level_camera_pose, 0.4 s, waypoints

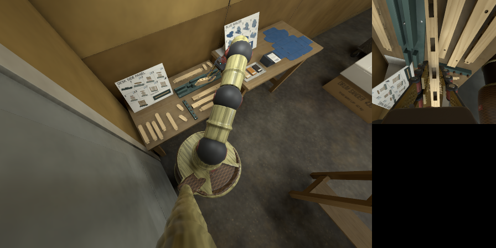R 196 835 785, -55 81 -22, 63 23 -74, 20. Base. Camera 1041, 0 92 39, 100 0 0
R549709446445581478563523426020 B500500500

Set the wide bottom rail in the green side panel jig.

R533713468488599490559499419010
